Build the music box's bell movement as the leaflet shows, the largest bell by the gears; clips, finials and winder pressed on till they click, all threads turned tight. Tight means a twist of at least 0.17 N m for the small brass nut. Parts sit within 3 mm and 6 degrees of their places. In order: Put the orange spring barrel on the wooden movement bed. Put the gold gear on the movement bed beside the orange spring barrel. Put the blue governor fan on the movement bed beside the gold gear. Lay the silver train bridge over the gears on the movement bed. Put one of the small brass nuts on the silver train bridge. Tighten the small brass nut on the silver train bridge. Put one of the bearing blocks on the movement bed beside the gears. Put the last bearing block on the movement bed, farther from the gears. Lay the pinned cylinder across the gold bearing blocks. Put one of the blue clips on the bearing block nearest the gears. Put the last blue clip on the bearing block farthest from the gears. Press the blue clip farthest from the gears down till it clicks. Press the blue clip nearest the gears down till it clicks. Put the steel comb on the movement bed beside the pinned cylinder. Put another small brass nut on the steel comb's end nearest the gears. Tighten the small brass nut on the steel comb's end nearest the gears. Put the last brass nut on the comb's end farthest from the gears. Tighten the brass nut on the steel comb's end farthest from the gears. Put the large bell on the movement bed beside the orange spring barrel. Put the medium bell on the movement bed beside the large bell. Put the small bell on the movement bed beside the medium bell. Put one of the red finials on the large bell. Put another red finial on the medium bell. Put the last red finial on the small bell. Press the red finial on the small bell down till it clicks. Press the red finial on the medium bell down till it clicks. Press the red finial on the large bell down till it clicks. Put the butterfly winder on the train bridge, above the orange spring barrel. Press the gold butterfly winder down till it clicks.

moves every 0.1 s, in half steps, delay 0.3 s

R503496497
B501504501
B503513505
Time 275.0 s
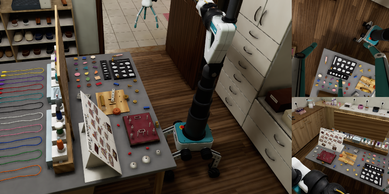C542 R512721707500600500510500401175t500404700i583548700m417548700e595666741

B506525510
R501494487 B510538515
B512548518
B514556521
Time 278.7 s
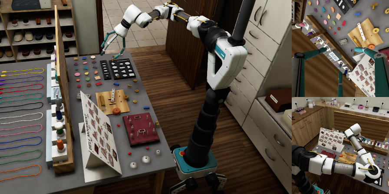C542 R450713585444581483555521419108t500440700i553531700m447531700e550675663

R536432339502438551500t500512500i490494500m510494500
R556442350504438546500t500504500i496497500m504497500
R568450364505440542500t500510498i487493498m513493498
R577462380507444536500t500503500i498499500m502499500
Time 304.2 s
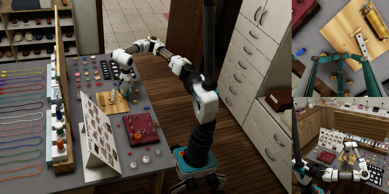C542 R482792578501600500442500581007t500491698i510506699m491505698e525734654

R536470402500478500500i486491494m514494494e440482447
R542472384500474500500e431478436
R547472380500472500500t500511496i484490493m516493493e429476426
R546474378500472500500m515493494e429474415
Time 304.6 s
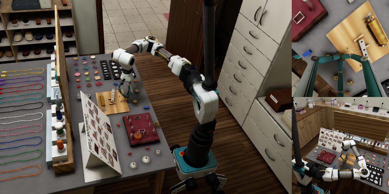C542 R484788570500600500437500578007t500491698i510506699m491505699e521733651

R546474378500472500500i483491493
R546474378498472501500
R546474378497472499500
R546476378497472499500
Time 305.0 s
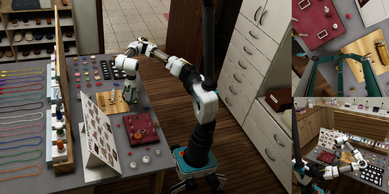C542 R492784550500600501425499566007t500491698i510505699m492505698e508728637

R548476377500472500500e451474386
R548476377500472500500
R546474378500472500500
R546474378498472501500
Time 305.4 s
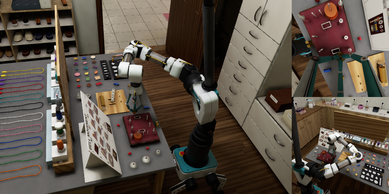C542 R499780529500600500415500553007t500492698i510506699m492505698e497724618

R545476381498472501500
R545476385498472501500e489482387
R538486406498478501500e496486408
R526502434498484501500e498496440
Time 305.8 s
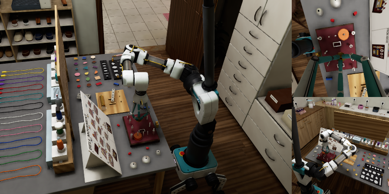C542 R507776508500600500407500537007t500492698i510506699m492505698e490719595

R516512465
R507512486
hold
R504500498
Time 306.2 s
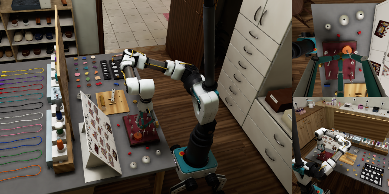C542 R512774493499600500403499525007t500492698i510506699m492505698e489716577

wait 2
R504498500498500501500
R507502501493500503500
R508506503491498504500t500510497m516494494
R507510501
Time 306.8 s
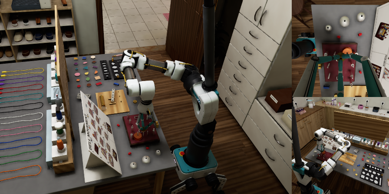C542 R513776492499600500403500525007t500492698i510506699m492505698e489716576

R504510500
R504510498
R502510499
R502512499i482491492
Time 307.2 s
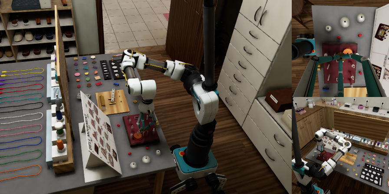C542 R513777492498600495403499524007t500492698i510506699m492506698e489717578

R501512497
R501512497
R504512498
R504512498
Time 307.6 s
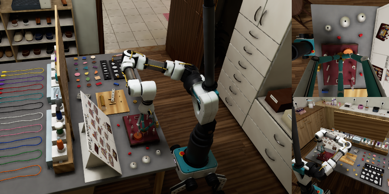C542 R514779492498600495403499524007t500492699i510506699m492506698e488719579

R504512498
R502512499
R502512499
R502512499
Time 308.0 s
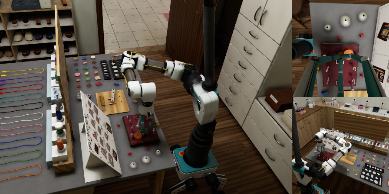C542 R514781492498600495403499524007t500492699i510506699m492506698e488720579

R503510497
R503510497
R504512498
R502512499
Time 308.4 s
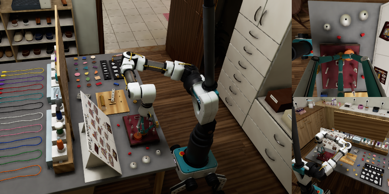C542 R513784492498600495403499524007t500492699i510506699m492506698e488721579

R502510499
hold
hold
hold
